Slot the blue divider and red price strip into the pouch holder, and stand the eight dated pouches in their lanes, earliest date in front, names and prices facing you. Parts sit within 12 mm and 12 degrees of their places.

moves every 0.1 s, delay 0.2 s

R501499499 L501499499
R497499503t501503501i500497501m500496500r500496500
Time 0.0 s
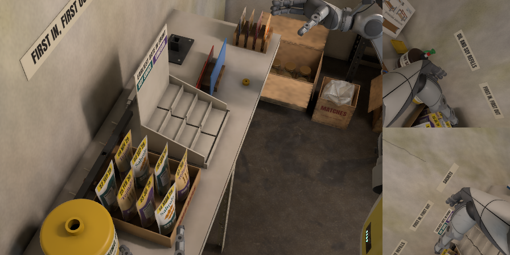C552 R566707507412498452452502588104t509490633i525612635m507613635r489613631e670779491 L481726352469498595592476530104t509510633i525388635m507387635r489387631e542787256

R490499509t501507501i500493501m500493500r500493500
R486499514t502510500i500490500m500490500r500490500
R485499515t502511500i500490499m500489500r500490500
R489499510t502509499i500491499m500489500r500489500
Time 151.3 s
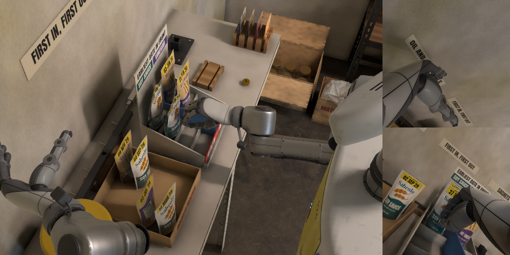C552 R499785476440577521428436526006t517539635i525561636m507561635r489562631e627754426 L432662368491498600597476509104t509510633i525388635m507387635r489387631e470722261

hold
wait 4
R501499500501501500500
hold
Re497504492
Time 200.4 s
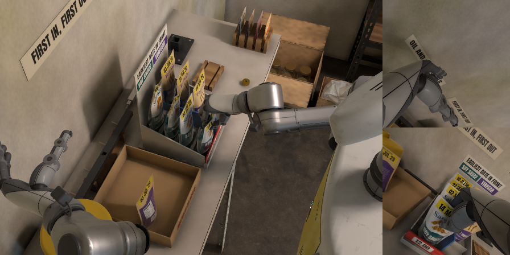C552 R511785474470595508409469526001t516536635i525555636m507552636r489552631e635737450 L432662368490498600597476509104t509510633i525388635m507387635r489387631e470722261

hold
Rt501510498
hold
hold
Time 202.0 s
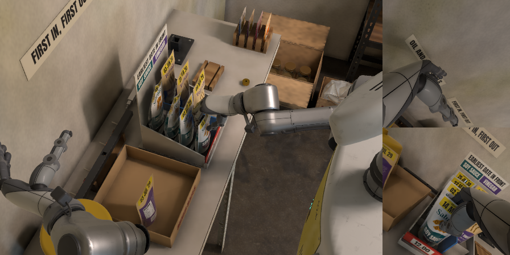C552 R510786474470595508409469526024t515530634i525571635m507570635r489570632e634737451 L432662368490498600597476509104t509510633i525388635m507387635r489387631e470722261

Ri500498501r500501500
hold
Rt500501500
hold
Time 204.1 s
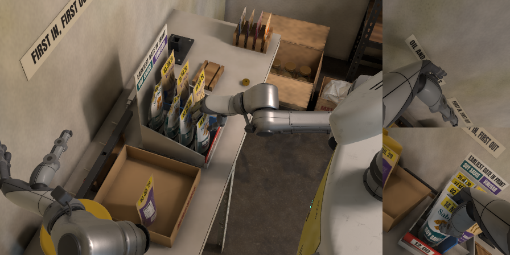C552 R510786474470595508409469526027t515529634i525572636m507572635r488573631e633745441 L432662368490498600597476509104t509510633i525388635m507387635r489387631e470722261

Re480526462
Re476524461
Re480517472
hold
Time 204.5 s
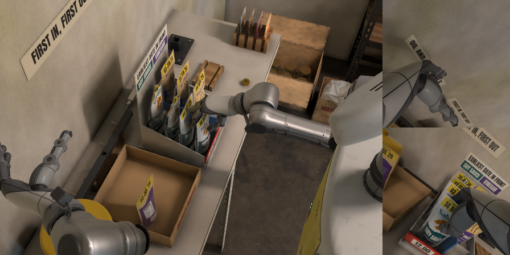C552 R510786474470595508409469526027t515529634i525572636m507572635r488573631e625756425 L432662368490498600597476509104t509510633i525388635m507387635r489387631e470722261

hold
hold
R501499500
hold
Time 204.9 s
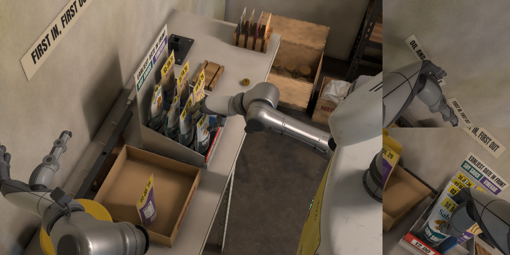C552 R510786474470595508409469526027t515529634i525572636m507572635r488573631e623757422 L432662368491498600597476509104t509510633i525388635m507387635r489387631e470722261

hold
R501488500t499496500i500504500m500504500r500504500
R501475500t499493500i500507500m500507500r500507500
R501462500t499491500i500509500m500509500r500509500e497497513
R500454499500499500500e496496518
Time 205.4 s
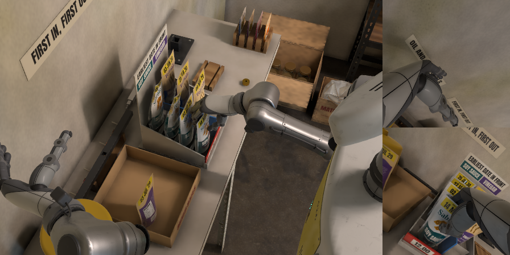C552 R510783474470595508409469526031t515527634i525574636m507574635r488575631e623757423 L432662368490498600597476509104t509510633i525388635m507387635r489387631e470722261

R498459496500494500500e499491527
R495469491500487500500e503485535
R490482486500478500500e506476545
R486492480500469500500e503468556
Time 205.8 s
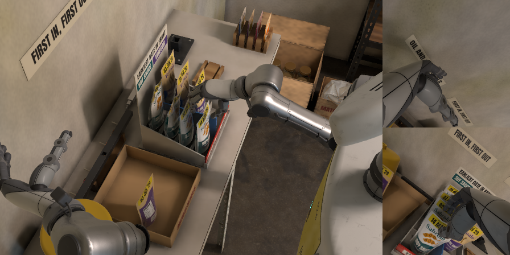C552 R509766473470595507407469520045t514520634i525582636m507582635r488582631e623753434 L432662368491498600597476509104t509510633i525388635m507387635r489387631e470722261

R482498475500461497500e491461566
R479500472500456494500e472459568
R477500470502455492500e453462561
R476500469505455490500e437468549
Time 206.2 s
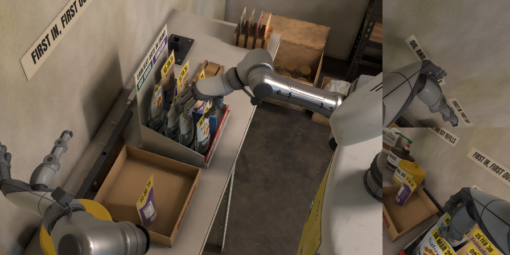C552 R502763463474596494408473473046t514520634i525582636m507582635r488582631e619738460 L432662368490498600597476509104t509510633i525388635m507387635r489387631e470722261

R476500467509455489500e426475536
R477501466512454490500e420481524
R478502466513455492500e420486512
R479501465514455495500e421488501
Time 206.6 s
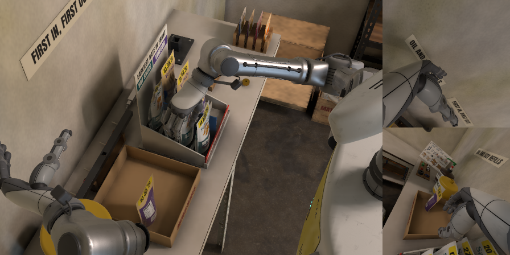C552 R493764450494600493442491419046t514520634i525582636m507582635r488582631e590727476 L432662368490498600597476509104t509510633i525388635m507387635r489387631e470722261

R479501464516455498500e426490493
R480502465516455500500e432492487
R481503466515455502500
R482502466512456504500e447486486
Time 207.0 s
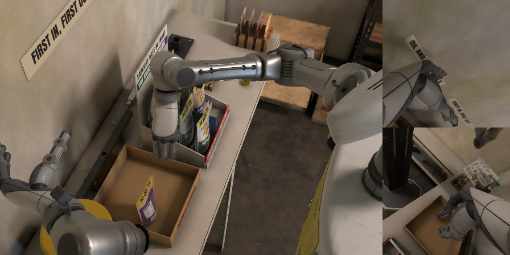C552 R484765436498599515507515401046t514520634i525582636m507582635r488582631e559722474 L432662368490498600597476509104t509510633i525388635m507387635r489387631e470722261

R483502467509456505500e453481488
R483503470505456504500e456477488
R484503474502461503500e462478488
R487502478500467501500e470486487
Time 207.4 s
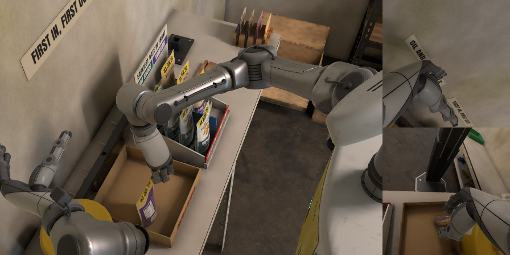C552 R475767423478595524565532431046t514520634i525582636m507582635r488582631e538715468 L432662368490498600597476509104t509510633i525388635m507387635r489387631e470722261

R491503484499476500500
R495504490499485500500
R498504496500493501500
R501504499
